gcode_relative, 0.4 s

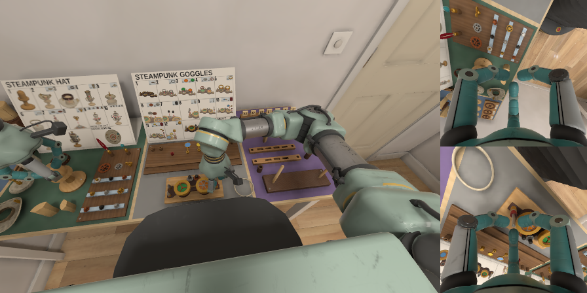R 351 -29 873, 0 0 -100, -15 99 0, 17, tips 0 -16 133, 14 8 132, -14 8 132. L 346 373 1035, 0 1 -100, -65 -76 -1, 16, tips 0 15 133, 14 -8 133, -14 -8 133. Base. Head -8 52. Camera 100 -9 1387, 61 -9 -79, -14 -99 0

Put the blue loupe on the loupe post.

T1 G91 G1 X67.3 Y38.7 Z19.6 A0.0 B0.0 C5.1 S18.0
T2 G91 G1 X0.0 Y0.0 Z0.0 A0.0 B0.0 C0.0 S15.3
